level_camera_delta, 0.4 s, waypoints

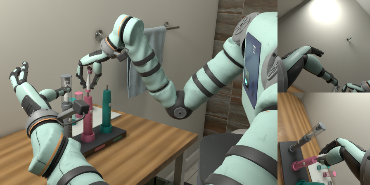R -135 281 941, -9 99 11, -99 -10 7, 7, tips 13 28 104, 18 48 105, 4 47 105. L -184 190 665, 13 -17 98, 90 44 -4, 81, tips 13 10 103, 18 -89 104, 3 -89 105. Camera 482, 1 30 95, 100 -5 0

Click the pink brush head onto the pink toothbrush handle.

R500511501496499499493t500506498i500496499m500498499 L500500500
